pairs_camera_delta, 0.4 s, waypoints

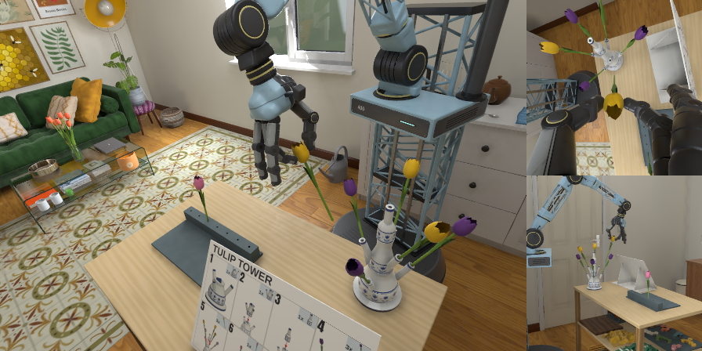R 82 -58 663, 45 79 42, -76 59 -28, 29, tips 0 -28 175, 30 97 176, 0 24 177, -30 94 177. Base. Camera 776, -11 -83 -54

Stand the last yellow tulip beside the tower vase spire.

position x=+51 y=+36 z=-14 rotation rx=-0.9 ry=+1.3 rz=-1.8 grip=-15 thumb thumb_x=+0 thumb_y=+14 thumb_z=-4 index index_x=+0 index_y=+0 index_z=+0 middle middle_x=+0 middle_y=-22 middle_z=-8 ring ring_x=+0 ring_y=+0 ring_z=+0
